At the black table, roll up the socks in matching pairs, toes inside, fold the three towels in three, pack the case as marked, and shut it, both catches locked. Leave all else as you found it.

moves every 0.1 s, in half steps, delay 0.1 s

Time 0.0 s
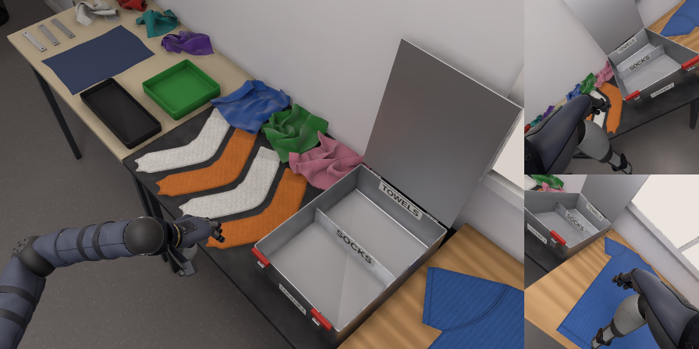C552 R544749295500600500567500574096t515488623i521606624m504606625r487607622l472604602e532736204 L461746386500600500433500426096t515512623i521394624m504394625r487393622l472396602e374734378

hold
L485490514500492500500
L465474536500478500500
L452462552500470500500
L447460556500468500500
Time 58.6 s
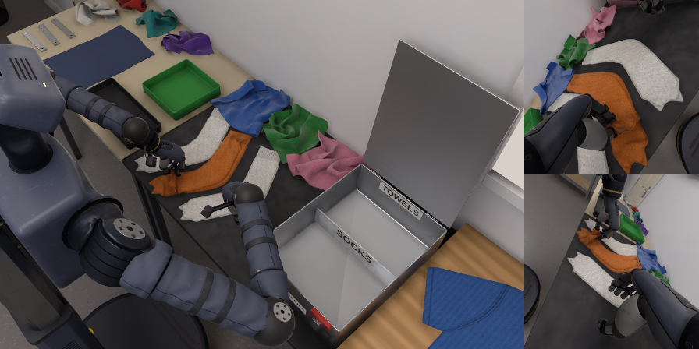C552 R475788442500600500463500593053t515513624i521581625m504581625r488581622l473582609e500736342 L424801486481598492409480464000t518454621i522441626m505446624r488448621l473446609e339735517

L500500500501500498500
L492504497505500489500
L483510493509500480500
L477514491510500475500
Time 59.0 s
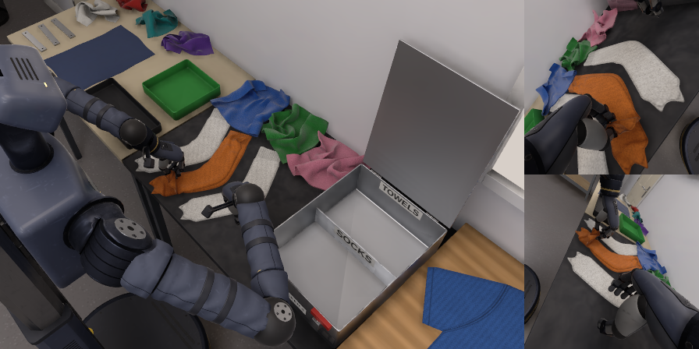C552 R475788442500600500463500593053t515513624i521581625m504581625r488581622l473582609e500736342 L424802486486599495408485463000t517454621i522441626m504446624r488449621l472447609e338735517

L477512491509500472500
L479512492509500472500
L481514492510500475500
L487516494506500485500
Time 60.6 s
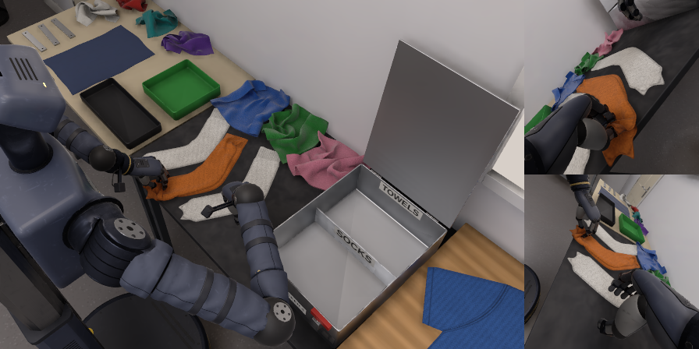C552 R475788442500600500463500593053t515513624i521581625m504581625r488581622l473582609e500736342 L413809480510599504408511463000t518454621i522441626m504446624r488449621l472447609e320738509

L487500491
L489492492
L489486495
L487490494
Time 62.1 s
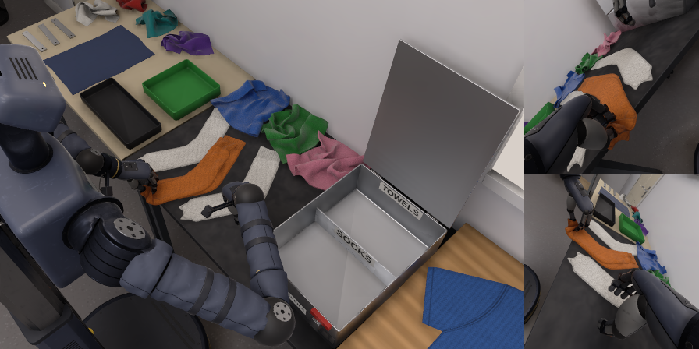C552 R475788442500600500463500593053t515513624i521581625m504581625r488581622l473582609e500736342 L406807475510599504408511463000t518454621i522441626m504446624r488449621l472447609e316735508

L489498495501500496500t498526503i500485500m500478501r499473501l499475501
L489498495502500497500t498533503i500482500m500474501r500471500l501478500
L489500495502500497500t499529502i500481500r500481499l501485499
L489500495502500494500t499514500l501490498
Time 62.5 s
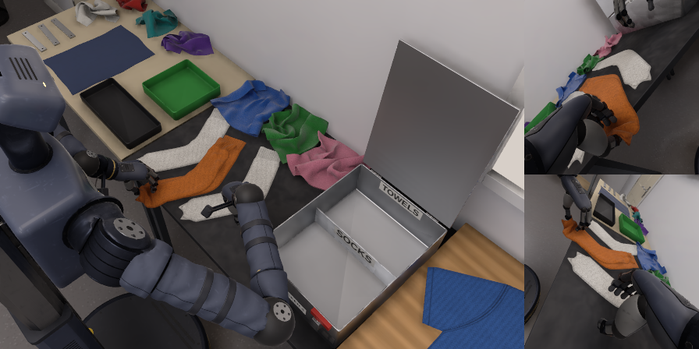C552 R475788442500600500463500593053t515513624i521581625m504581625r488581622l473582609e500736342 L404807474512599505408513463032t516475624i521429626m504426625r487425623l471425611e313734507

L489498495l501494499
L489498495502500497500t500501500
L489500495502500497500i500499500
L489500495502500494500
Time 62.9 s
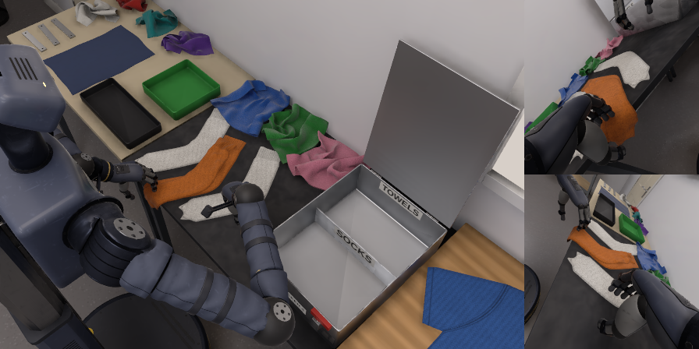C552 R475788442500600500463500593053t515513624i521581625m504581625r488581622l473582609e500736342 L402807473516599506408517464055t515489624i521419625m504418625r487418622l472416609e311733506

L489498495
L489500495501500496500
L489500495501500496500
L489500495502500497500
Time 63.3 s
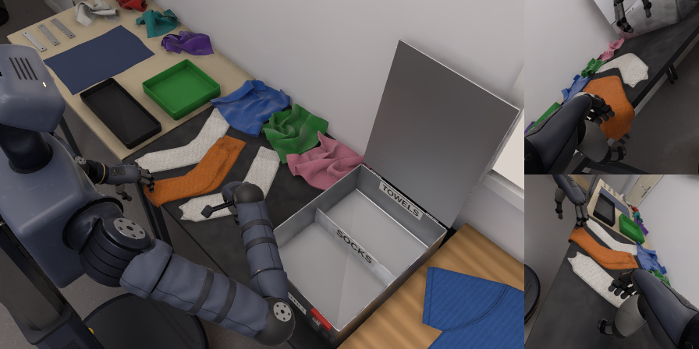C552 R475788442500600500463500593053t515513624i521581625m504581625r488581622l473582609e500736342 L400807472519598507409521464055t515489624i521418625m504418625r487418622l473416609e309733505

L489498495502500497500
L489498495502500494500
L489500495502500494500
L491500496
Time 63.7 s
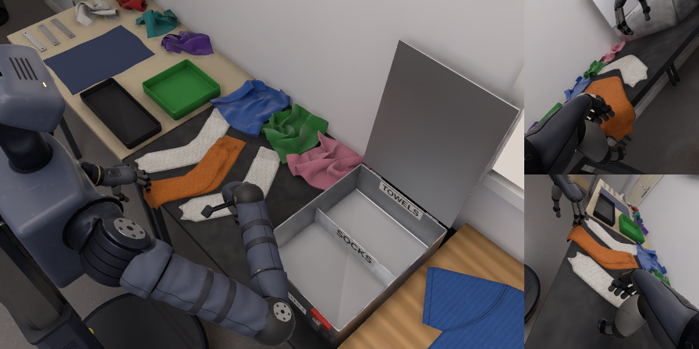C552 R475788442500600500463500593053t515513624i521581625m504581625r488581622l473582609e500736342 L398806471522597509410524464055t515489624i521418625m504418625r487418622l473416609e307732504

L495500497501500498500
hold
L500500500
hold
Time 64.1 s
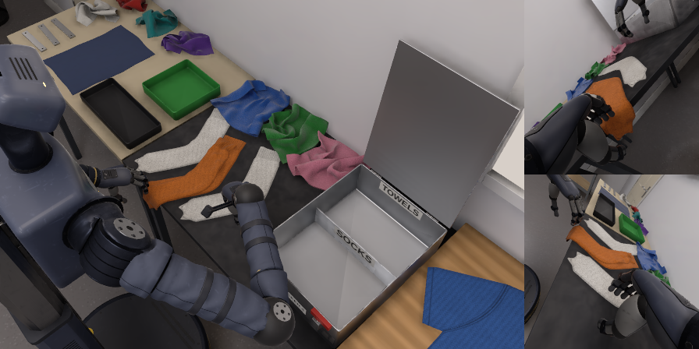C552 R475788442500600500463500593053t515513624i521581625m504581625r488581622l473582609e500736342 L397807470524597510410526464055t515489624i521418625m504418625r487418622l473416609e306731504

hold
hold
hold
hold
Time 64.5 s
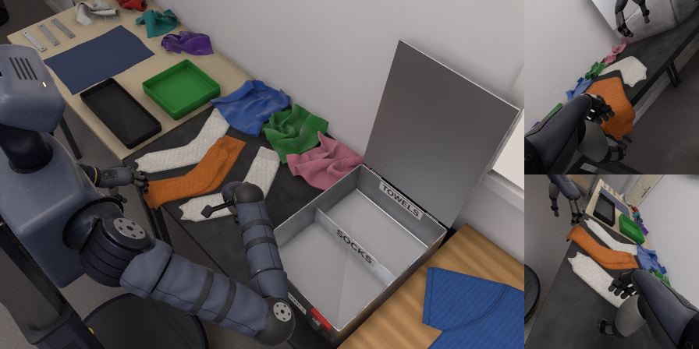C552 R475788442500600500463500593053t515513624i521581625m504581625r488581622l473582609e500736342 L397806470524597510410526464055t515489624i521418625m504418625r487418622l473416609e306731504

hold
hold
hold
hold
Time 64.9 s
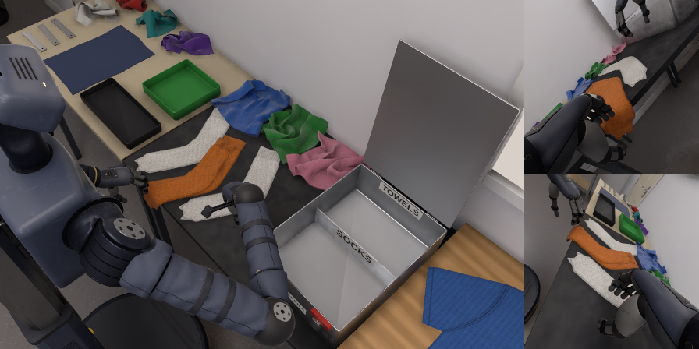C552 R475788442500600500463500593053t515513624i521581625m504581625r488581622l473582609e500736342 L397806471524597510410526464055t515489624i521418625m504418625r487418622l473416609e306731504

hold
L499508502506500487500t500504500i500496500m500496500r500495500l500496500
L496516502511500474500t500512500i500488500m500487500r500487500l500491498
L494522501512500469500
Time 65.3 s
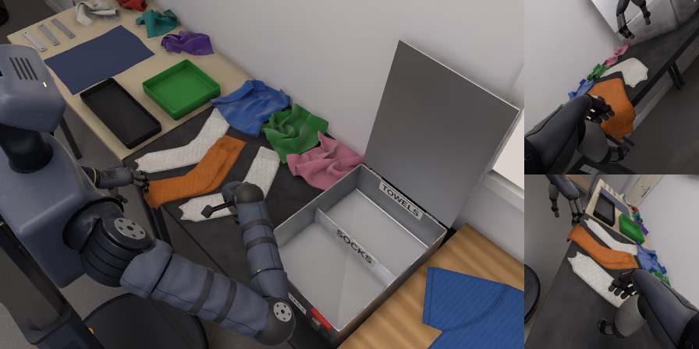C552 R475788442500600500463500593053t515513624i521581625m504581625r488581622l473582609e500736342 L397808471530595513412532465060t515491624i521415626m504416625r487415622l472413609e306732503

L494522501512500469500l500495498
L496522502512500469500
L496520502513500468500i500499500e509532484
L498520503513500468500
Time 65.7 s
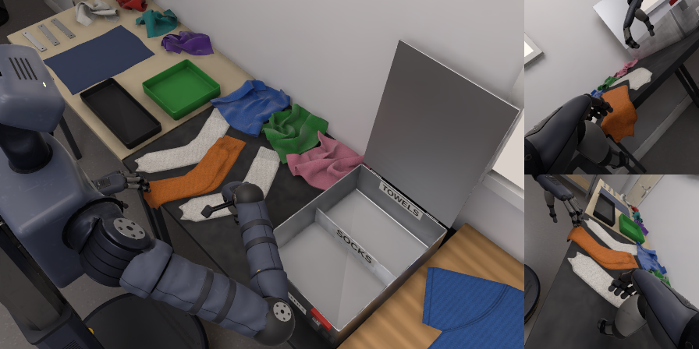C552 R475788442500600500463500593053t515513624i521581625m504581625r488581622l473582609e500736342 L396812472551584521422555469079t515500624i521406626m504405625r487405622l472406607e304737499

L499522502512500469500
L497522500512500469500
L497522500512500469500
L498522503512500469500
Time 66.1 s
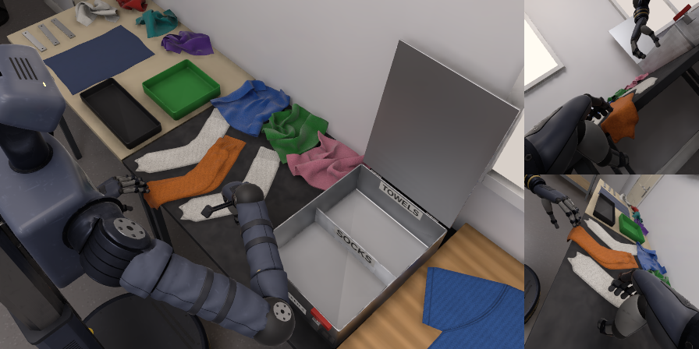C552 R475788442500600500463500593053t515513624i521581625m504581625r488581622l473582609e500736342 L397815472569567528437574475080t515501624i521406626m504405625r487405622l472406607e307745495

L498522503511500471500
L499514502508500481500
hold
hold
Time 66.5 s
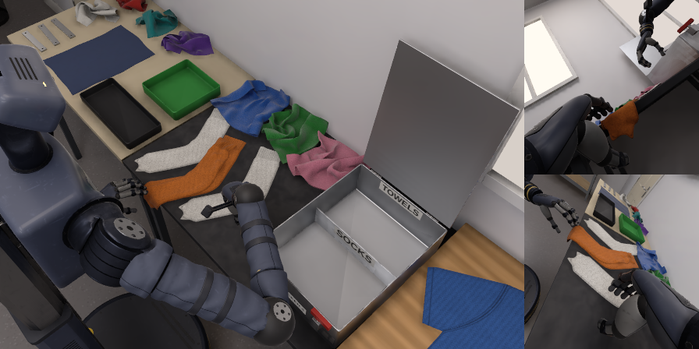C552 R475788442500600500463500593053t515513624i521581625m504581625r488581622l473582609e500736342 L397818473579552532451585481080t515501624i521406626m504405625r487405622l472406607e311753490

hold
L510500507500500500500
L521500512
L527500517501500498500
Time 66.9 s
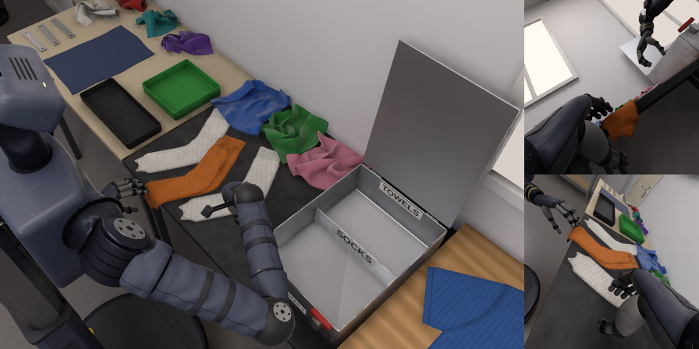C552 R475788442500600500463500593053t515513624i521581625m504581625r488581622l473582609e500736342 L398818474579552532451585481080t515501624i521406626m504405625r487405622l472406607e312753490

L526500515
L526498515501500498500
L526498515
L526500515500500497500
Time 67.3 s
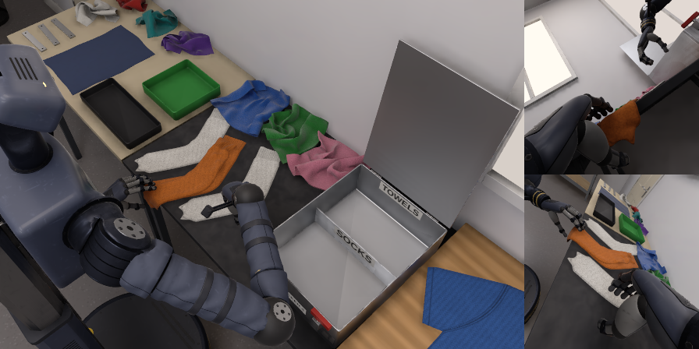C552 R475788442500600500463500593053t515513624i521581625m504581625r488581622l473582609e500736342 L404818477580551532452586481080t515501624i521406626m504405625r487405622l472406607e314754491

L525500517
L525500517501500498500
L522498513
L515490506
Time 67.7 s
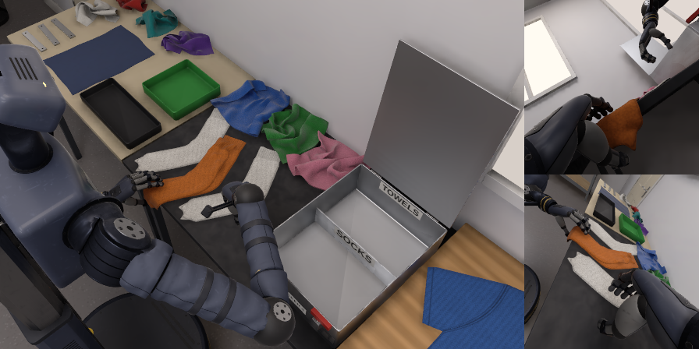C552 R475788442500600500463500593053t515513624i521581625m504581625r488581622l473582609e500736342 L409818481580550532453587482080t515501624i521406626m504405625r487405622l472406607e317755491

L508482499
L503478495
L501478496
L502478497
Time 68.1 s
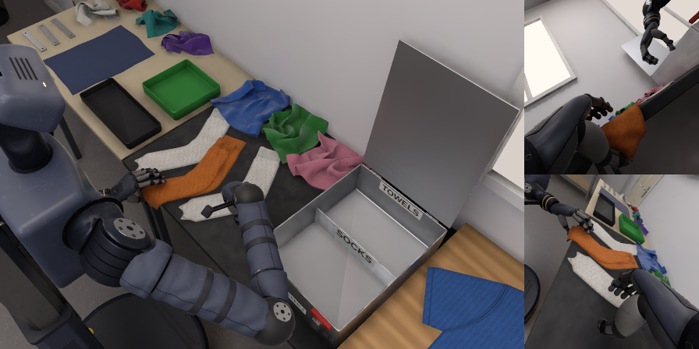C552 R475788442500600500463500593053t515513624i521581625m504581625r488581622l473582609e500736342 L411815481580550532453586482080t515501624i521406626m504405625r487405622l472406607e316754492

L503478495
L499484492
L495488487
L494490484
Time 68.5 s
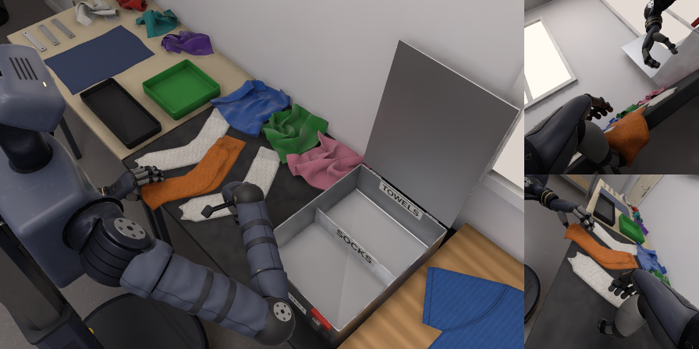C552 R475788442500600500463500593053t515513624i521581625m504581625r488581622l473582609e500736342 L411811479580550532453586482080t515501624i521406626m504405625r487405622l472406607e315752493

L493490485
L495486489
L498482496
L500480500
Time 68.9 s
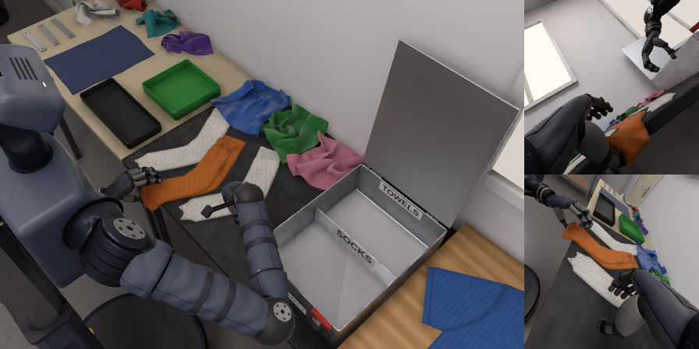C552 R475788442500600500463500593053t515513624i521581625m504581625r488581622l473582609e500736342 L410808477580550532453587482080t515501624i521406626m504405625r487405622l472406607e313752493

L500480500
L500480500
L500482500
L500488500
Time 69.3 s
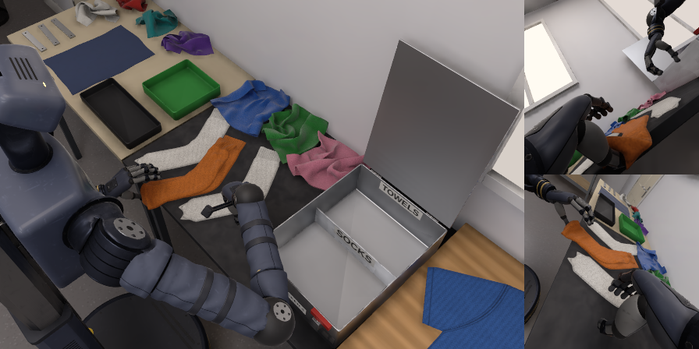C552 R475788442500600500463500593053t515513624i521581625m504581625r488581622l473582609e500736342 L410804477580550532453586482080t515501624i521406626m504405625r487405622l472406607e312749494

hold
hold
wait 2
L502494501
L503488502
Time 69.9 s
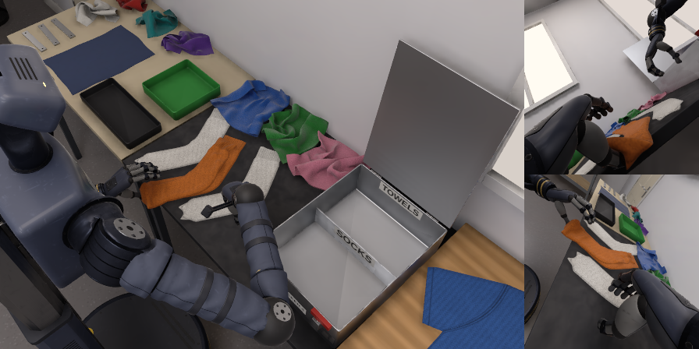C552 R475788442500600500463500593053t515513624i521581625m504581625r488581622l473582609e500736342 L410803477580550532453587482080t515501624i521406626m504405625r487405622l472406607e311749495

L503490502
hold
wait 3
L500502500499500502500t500496500i500504500m500504500r500503500l500508502
L500504500498500506500t500495500m500505500r500504500l500511502
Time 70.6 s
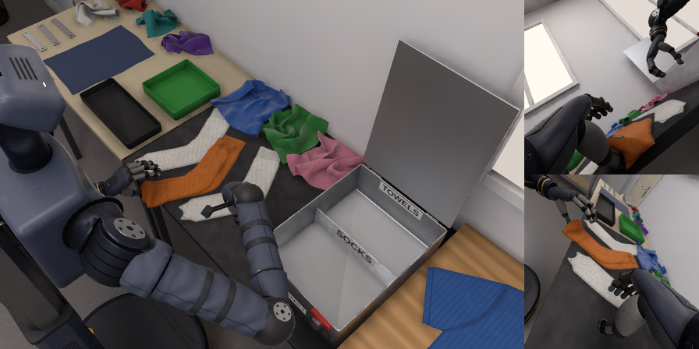C552 R475788442500600500463500593053t515513624i521581625m504581625r488581622l473582609e500736342 L410801477580550532453587482080t515501624i521406626m504405625r487405622l472406607e311748495

L500504500497500508500t500495500i500504500m500505500r500504500l500510502
L500504500497500508500t500495500i500504500m500505500r500504500l500507500
L500506500497500508500t500495500i500504500m500505500r500504500l500505500
L499506502497500508500t500495500i500504500m500505500r500504500l500505500
